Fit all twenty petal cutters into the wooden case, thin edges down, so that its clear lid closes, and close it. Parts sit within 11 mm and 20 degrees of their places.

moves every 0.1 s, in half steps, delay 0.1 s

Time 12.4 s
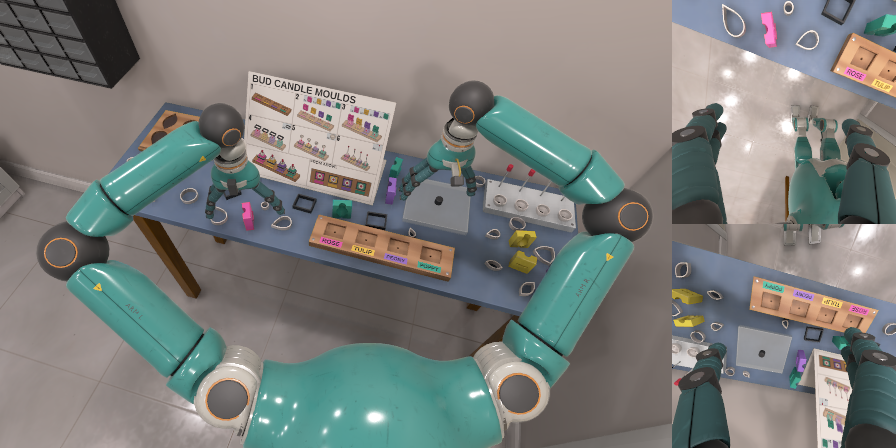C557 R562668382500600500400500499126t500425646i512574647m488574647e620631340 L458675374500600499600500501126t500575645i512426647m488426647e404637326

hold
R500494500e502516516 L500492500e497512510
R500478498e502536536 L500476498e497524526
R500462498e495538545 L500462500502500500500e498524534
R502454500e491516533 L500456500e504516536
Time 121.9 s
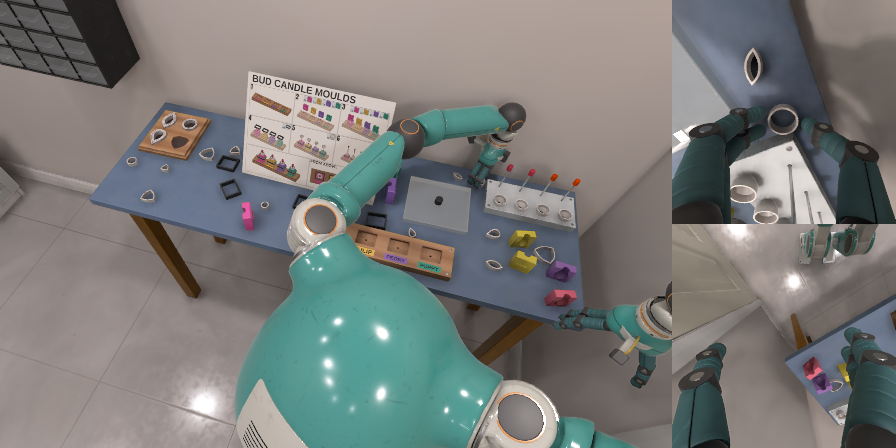C557 R626681300500600500433500574126t500425646i512574647m488574647e639640229 L618729443500600500570500571039t500528646i512473646m488472647e548666419

L500504502
L500502500
hold
hold
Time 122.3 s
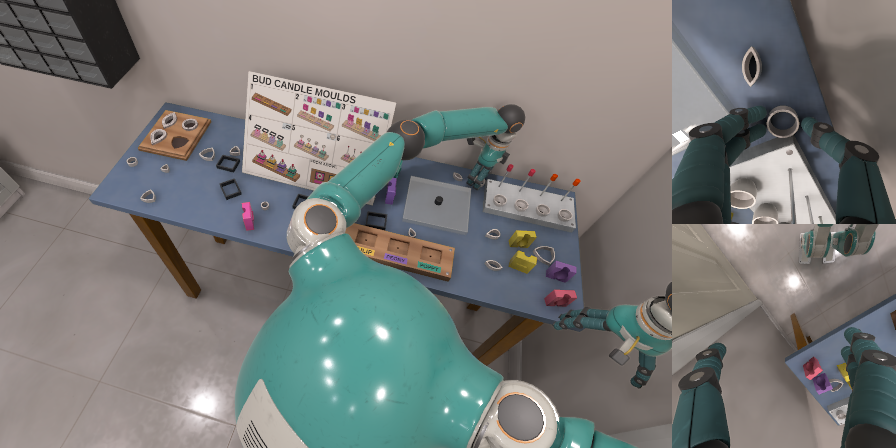C557 R626681300500600500433500574126t500425646i512574647m488574647e639640229 L618730443500600500570500571039t500528646i512473646m488472647e548666419

Lt500496500i500504500m500504500
Lt500495500m500505500
Lt500495500i500504500m500505500
Lt500495500i500504500m500505500
Lt500499500i500504500m500501500
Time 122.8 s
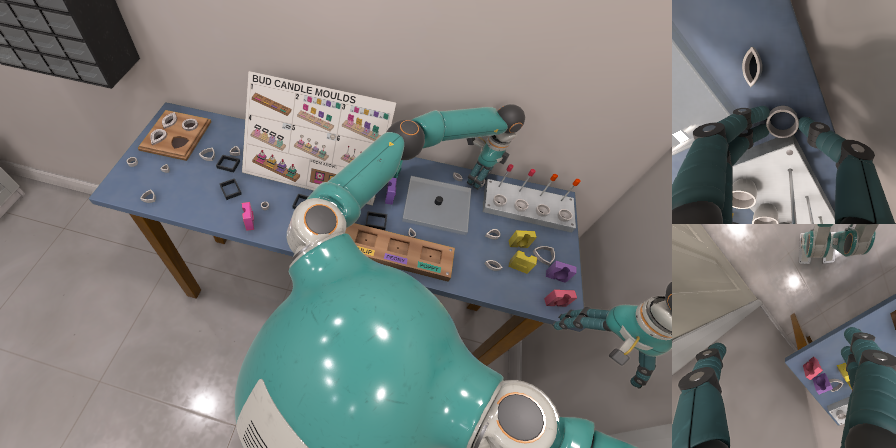C557 R626681300500600500433500574126t500425646i512574647m488574647e639640229 L618730443500600500570500571031t500524646i512477646m488476647e547666419

Li500499500
Lt500495498i500502499m500503499
Lt500491497i500504498m500506498
Lt500490497i500507498m500508498
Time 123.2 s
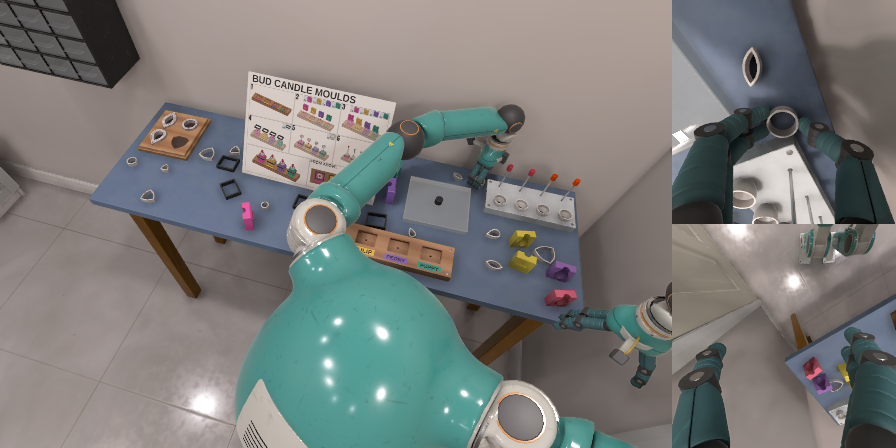C557 R626681300500600500433500574126t500425646i512574647m488574647e639640229 L618730443500600500570500571029t500523645i512477646m488477647e547666419

hold
hold
L500478500
L498452500
L487424495
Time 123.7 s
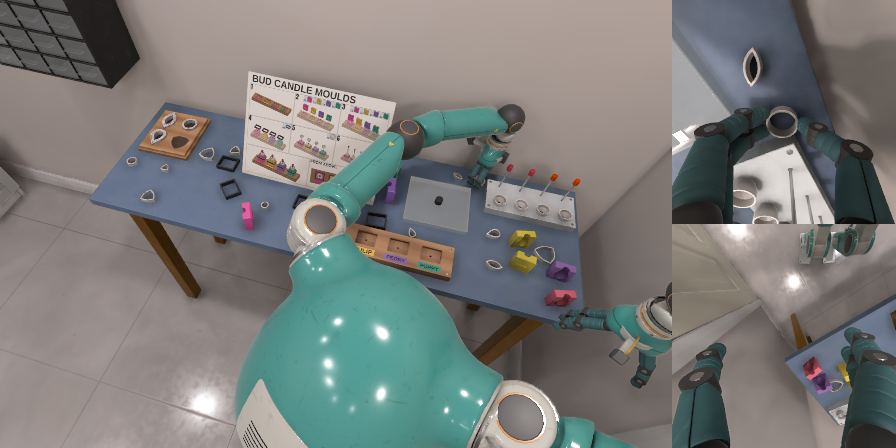C557 R626681300500600500433500574126t500425646i512574647m488574647e639640229 L618729443500600500570500571028t500522645i512478646m488477647e547666419

L471408491
L444398488
L419406480
L397428475
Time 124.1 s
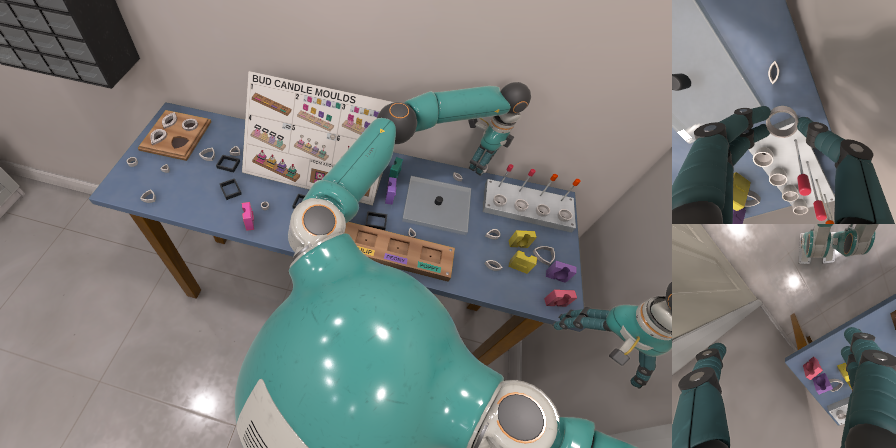C557 R626681300500600500433500574126t500425646i512574647m488574647e639640229 L612710441501600500570499571028t500522645i512478646m488477647e539655424

L382452470
L372472467
L372488467e372480522
L372498467
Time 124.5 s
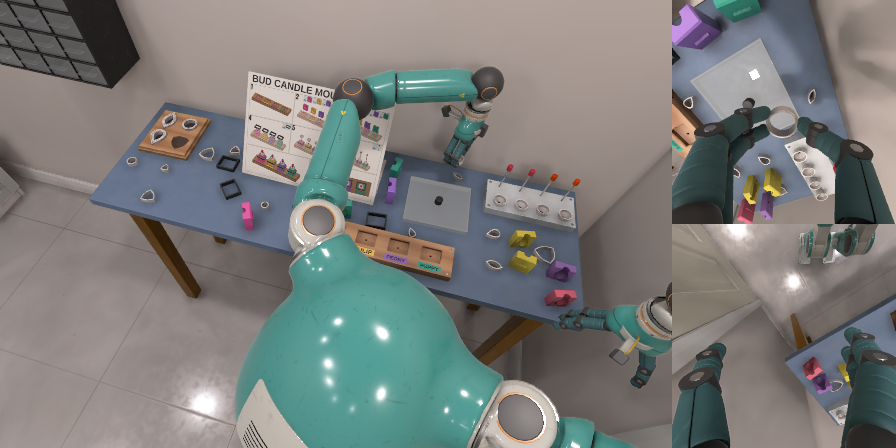C557 R626681300500600500433500574126t500425646i512574647m488574647e639640229 L588698435501600501570499571028t500522645i512478646m488477647e513648433

L370502465
L370502467498500502500
L372502467
L378504469
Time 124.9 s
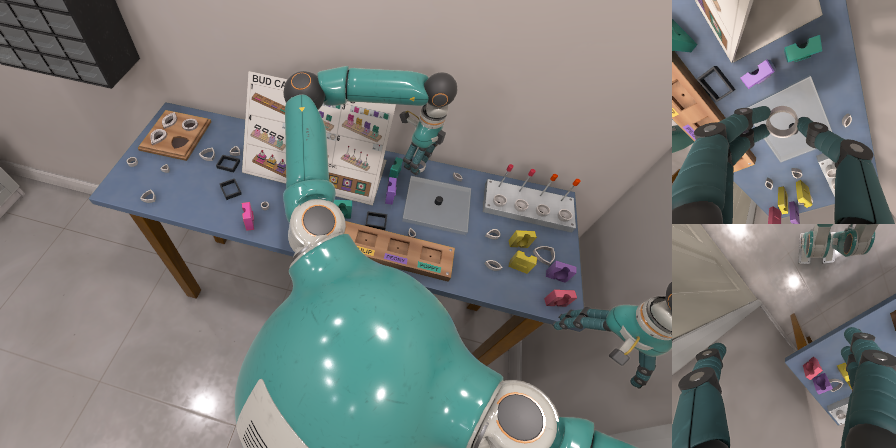C557 R626681300500600500433500574126t500425646i512574647m488574647e639640229 L560698428501600501570499571028t500522645i512478646m488477647e486646433

L390504471
L407504476
L423506480
L444512486
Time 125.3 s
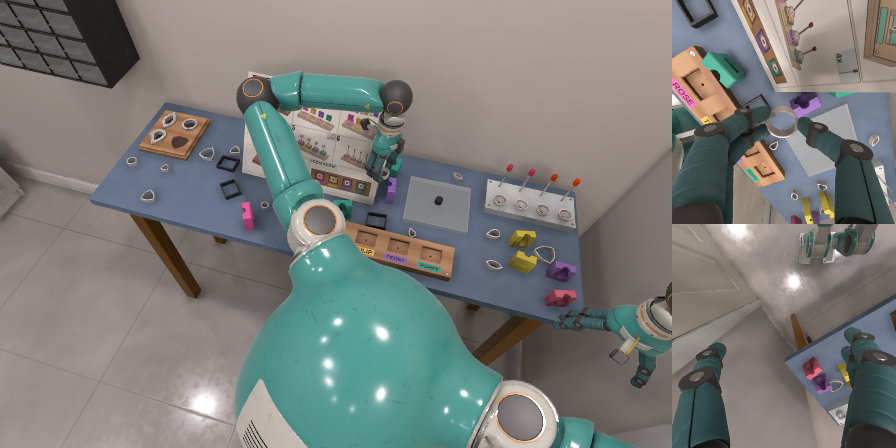C557 R626681300500600500433500574126t500425646i512574647m488574647e639640229 L537698422501600500570499571028t500522645i512478646m488477647e462644426

L467518493
L486514497
hold
L500500500
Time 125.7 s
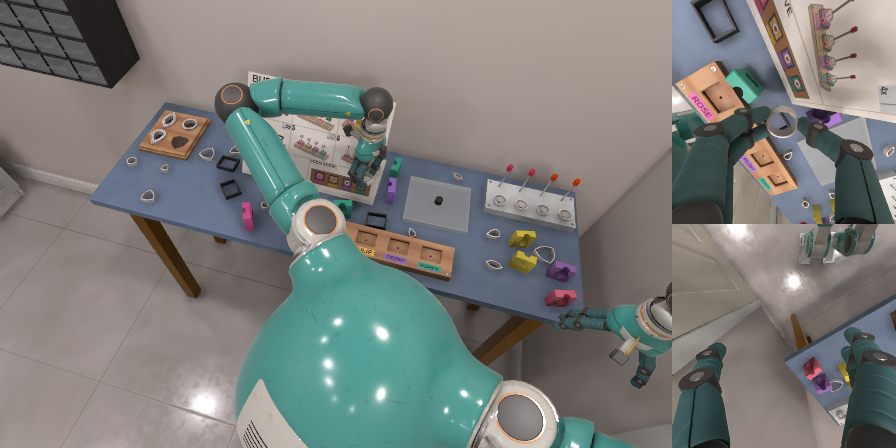C557 R626681300500600500433500574126t500425646i512574647m488574647e639640229 L528701420500600500570500571028t500522645i512478646m488477647e453644421

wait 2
B498503501
B495509504
B491515507
B488521510
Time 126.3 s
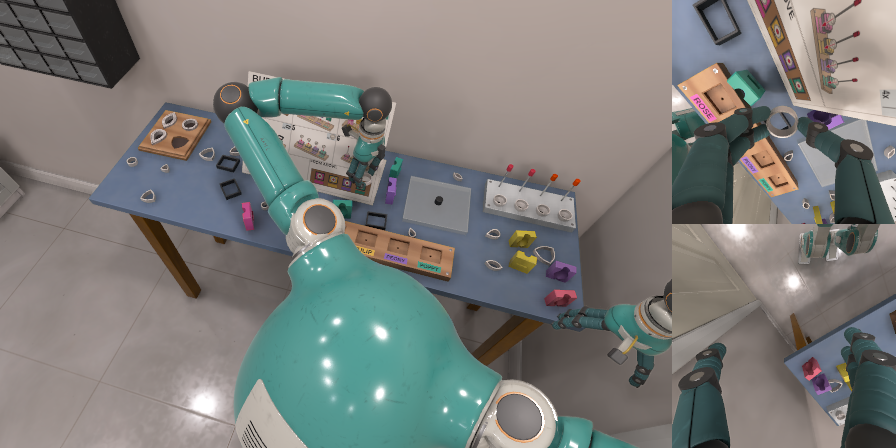C557 R625682301500600500433500574126t500425646i512574647m488574647e638640230 L527701420500600500570500572028t500522645i512478646m488477647e451644421

B485526512
B482530513
B480532515
B479534516
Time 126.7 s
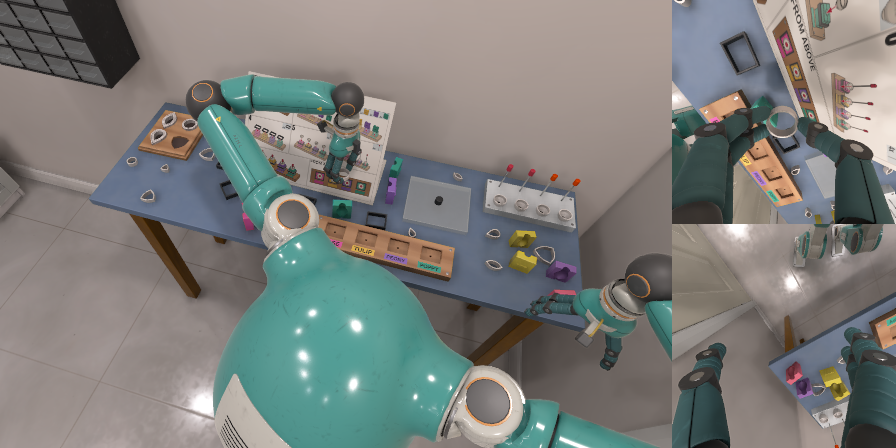C557 R613681308500600500430500572126t500425646i512574647m488574647e629640238 L510701424500600500567500574028t500522645i512478646m488477647e435644422

B479535516
B480535516
B481533516
B482530514
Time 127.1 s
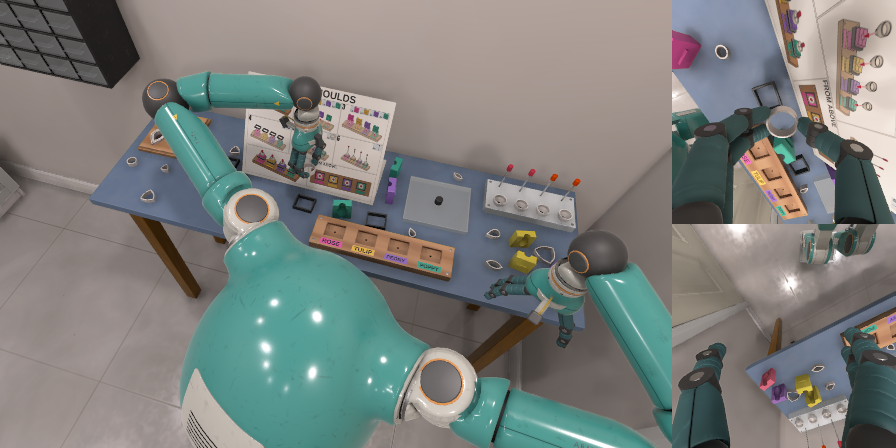C557 R595681318500600500427500568126t500425646i512574647m488574647e615640248 L487701429500600500564500577028t500522645i512478646m488477647e413644423

B484527512
B486523510
B489517508
B493511506
